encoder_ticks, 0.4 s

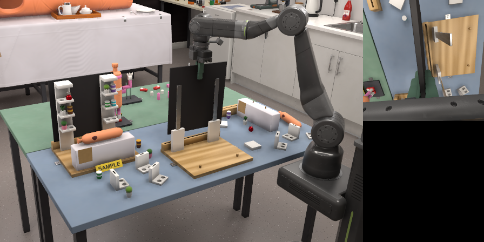R joints -35 32 59 0 88 129, 547 264 1076, 2 1 -100, -100 7 -2, 6. Torso joints 383. Base. Camera -827 1280 1607, 76 -52 -40, -55 -83 3
1647,2408,2722,2046,3045,3518,6,383,0,0,2048

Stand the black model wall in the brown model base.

1600,2423,2721,2049,3046,3534,0,383,0,0,2048
